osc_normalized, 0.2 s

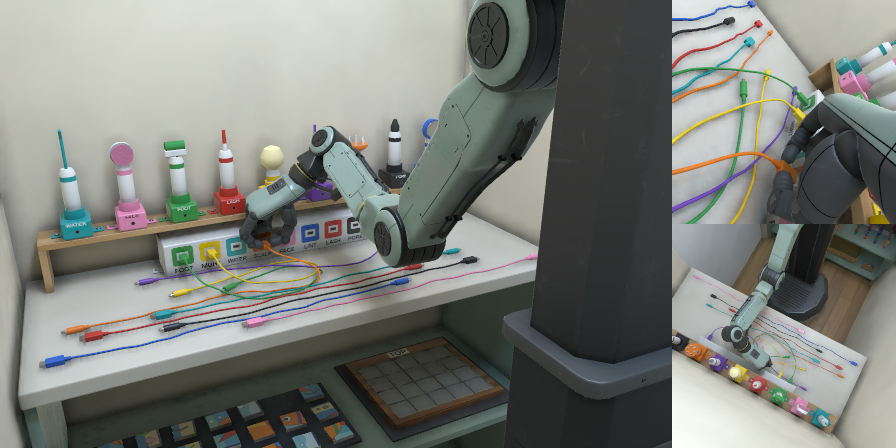R 705 146 41, 24 9 -97, 3 100 10, 3, tips 22 40 129, 24 71 131, 8 55 75, -14 52 66. Base. Camera -456 454 533, 87 -36 -35, -39 -92 -2

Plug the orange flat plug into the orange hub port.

[0.010, 0.013, -0.001, 0.000, 0.000, 0.000, 1.00, 0.003, 0.029, -0.013, 0.004, -0.019, -0.013, 0.000, -0.006, 0.006, 0.000, 0.001, 0.006, 0.000, 0.000, 0.000]
